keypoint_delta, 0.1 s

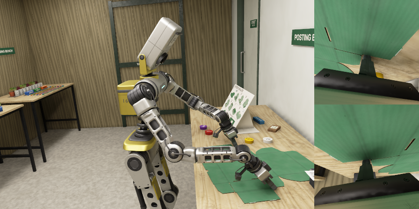R 451 660 967, 62 78 -3, -6 8 100, 0. L 420 661 1394, 40 92 -1, -7 4 100, 0. Base. Camera 1476, -2 25 97, 100 8 0

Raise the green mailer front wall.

R464502504498500494501500494 L485502506500500493498500493 B500500500
